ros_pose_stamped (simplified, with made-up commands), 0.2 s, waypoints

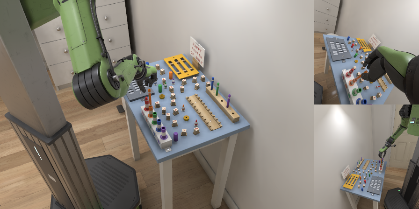R 236 -262 208, 8 3 -100, 99 12 8, 21, tips 15 29 124, 24 65 126, 6 65 125, -10 40 66. Base. Camera -436 -815 927, 58 44 -69, 57 -82 -4
pose: {position: {x: 0.2361, y: -0.2623, z: 0.2082}, orientation: {x: 0.663, y: 0.747, z: 0.037, w: 0.021}}
gripper: {position: 0.0210}
thumb: {thumb_x: 0.0151, thumb_y: 0.0289, thumb_z: 0.1242}
index: {index_x: 0.0240, index_y: 0.0646, index_z: 0.1256}
middle: {middle_x: 0.0061, middle_y: 0.0652, middle_z: 0.1254}
ring: {ring_x: -0.0100, ring_y: 0.0401, ring_z: 0.0662}
base: {forward: 0.0000, left: 0.0000, turn_left: 0.000}

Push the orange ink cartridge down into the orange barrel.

pose: {position: {x: 0.2288, y: -0.2498, z: 0.2102}, orientation: {x: 0.618, y: 0.783, z: 0.055, w: 0.045}}
gripper: {position: 0.0214}
thumb: {thumb_x: 0.0151, thumb_y: 0.0292, thumb_z: 0.1242}
middle: {middle_x: 0.0061, middle_y: 0.0656, middle_z: 0.1254}
ring: {ring_x: -0.0099, ring_y: 0.0401, ring_z: 0.0663}
